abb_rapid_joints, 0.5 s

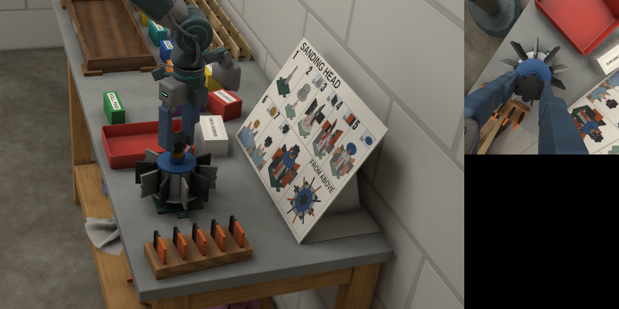R joints 3 47 83 -1 49 62, 670 -37 150, 0 -1 -100, 91 42 0, 41. Torso joints 281. Camera 292 -1296 993, 30 78 -55, 95 -31 8
MoveAbsJ [3.1,47.3,83.0,-0.6,49.4,62.5], vmax, fine, tool0;
g_MoveTo 40.9;
Set_torso [280.6];

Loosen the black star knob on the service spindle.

MoveAbsJ [2.1,45.1,87.5,-0.2,47.3,-3.3], vmax, fine, tool0;
g_MoveTo 31.1;
